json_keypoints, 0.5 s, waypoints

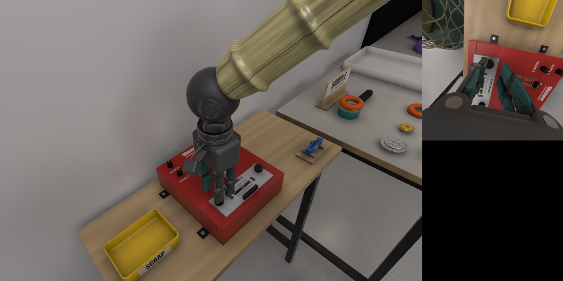R 519 -24 119, 2 0 -100, 100 8 1, 30. Camera 208 162 564, 66 -37 -65, -54 -84 -6
{"arm": {"points": [516.9, -23.8, 238.7, 493.7, -26.0, 118.3, 543.7, -22.1, 119.0]}}

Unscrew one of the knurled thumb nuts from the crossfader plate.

{"arm": {"points": [511.5, -19.7, 238.3, 487.7, -18.0, 118.1, 537.7, -22.2, 118.6]}}
